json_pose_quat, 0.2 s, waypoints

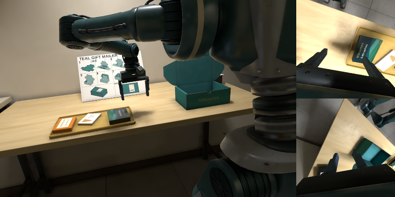R 492 -337 176, 0 28 -96, -71 68 20, 45. L 453 298 103, 0 -1 -100, -6 100 -1, 110. Base. Camera -395 394 380, 93 -17 -33, -21 -97 -8
{"right": {"position": [0.492, -0.337, 0.176], "rotation": [0.055, -0.378, 0.915, 0.131], "gripper": 0.045}, "left": {"position": [0.453, 0.298, 0.103], "rotation": [0.001, 0.028, -1.000, 0.003], "gripper": 0.110}, "base": [0.000, 0.000, 0.000]}

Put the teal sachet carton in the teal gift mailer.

{"right": {"position": [0.491, -0.337, 0.175], "rotation": [0.053, -0.380, 0.914, 0.128]}, "left": {"position": [0.454, 0.360, 0.093], "rotation": [0.001, 0.037, -0.999, 0.003]}}
